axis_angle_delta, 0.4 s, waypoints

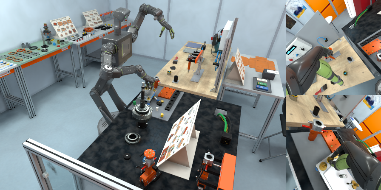R 415 -159 936, 5 3 -100, 85 53 6, 0, tips 15 36 124, 16 57 126, 7 45 62, -10 43 55, -22 42 51. L 408 214 1281, 0 0 -100, -100 0 0, 96, tips 15 12 123, 21 -106 124, 4 -106 125, -13 -107 122, -28 -104 102. Base. Camera 938 -1598 1834, -32 78 -54, 92 40 3

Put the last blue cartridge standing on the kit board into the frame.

right position: 0.0 0.0 0.0; gripper: 1.0; thumb: 0.0 -0.7 0.0; index: -0.1 0.8 0.0; middle: 0.0 -0.1 0.7; ring: 0.0 -0.2 0.6; little: 0.1 -0.2 0.5
left position: 0.0 0.0 0.0; rotation: -1.00 0.08 0.03 0.1
